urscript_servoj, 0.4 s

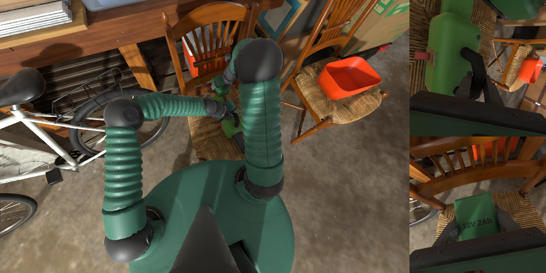R joints 1 37 -19 107 62 21 109, 591 -310 649, 45 2 -89, 3 -100 0, 70. L joints -13 65 49 93 110 -10 99, 408 -326 623, 8 -67 -74, 3 -74 67, 26. Torso joints 379. Base. Head -21 69. Camera 85 -22 1340, 34 -13 -93, -36 -93 0
servoj([0.0152, 0.6534, -0.3247, 1.8653, 1.0769, 0.3578, 1.9048]) # right
rq_move(93) # right
servoj([-0.2332, 1.1268, 0.8615, 1.6167, 1.9135, -0.1804, 1.7344]) # left
rq_move(196) # left
set_torso([0.379])
set_base([0.000, 0.000, 0.0000])
set_head([-0.3731, 1.2000])

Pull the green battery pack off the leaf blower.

servoj([-0.0014, 0.6463, -0.3433, 1.8618, 1.0574, 0.3688, 1.9292]) # right
rq_move(116) # right
servoj([-0.2348, 1.1230, 0.8594, 1.6181, 1.9139, -0.1832, 1.7373]) # left
rq_move(255) # left
